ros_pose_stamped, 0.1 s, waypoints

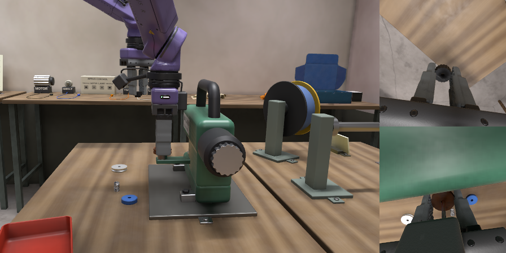R 551 -79 92, 0 0 -100, -38 -93 0, 37. L 623 258 176, 0 0 -100, -98 -21 0, 25. Base. Camera 273 -668 262, 49 85 -19, 87 -49 3
right_pose: {position: {x: 0.5505, y: -0.0789, z: 0.0915}, orientation: {x: 0.981, y: -0.192, z: -0.002, w: 0.000}}
right_gripper: {position: 0.0368}
left_pose: {position: {x: 0.6228, y: 0.2579, z: 0.1761}, orientation: {x: -0.777, y: 0.629, z: 0.002, w: 0.000}}
left_gripper: {position: 0.0253}
base: {forward: 0.0000, left: 0.0000, turn_left: 0.000}

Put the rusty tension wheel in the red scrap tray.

right_pose: {position: {x: 0.5499, y: -0.0786, z: 0.1050}, orientation: {x: 0.982, y: -0.189, z: 0.001, w: 0.001}}
right_gripper: {position: 0.0269}
left_pose: {position: {x: 0.6228, y: 0.2585, z: 0.1764}, orientation: {x: -0.776, y: 0.630, z: 0.001, w: 0.001}}
left_gripper: {position: 0.0000}
base: {forward: -0.0001, left: 0.0000, turn_left: -0.001}
